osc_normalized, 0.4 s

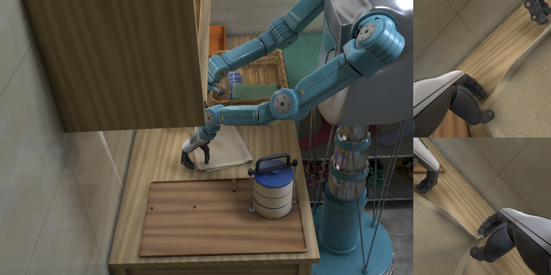R 563 -125 70, -5 0 -100, 99 10 -5, 35, tips 15 22 124, 21 72 125, 4 72 125. L 551 79 24, -16 0 -99, -99 -5 16, 36, tips 15 -21 124, 21 -73 125, 4 -72 125. Base. Camera 410 1417 1221, 6 -78 -63, -100 -2 -7

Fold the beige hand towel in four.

[0.012, 0.005, 0.001, 0.000, 0.000, 0.000, 0.33, 0.002, 0.017, 0.000, 0.007, -0.003, 0.005, -0.005, -0.012, -0.003, -0.002, 0.000, -0.037, -0.002, 0.009, 0.000, 0.33, 0.004, -0.019, 0.000, 0.000, 0.009, 0.000, 0.000, 0.013, 0.000, 0.000, 0.000, 0.000]
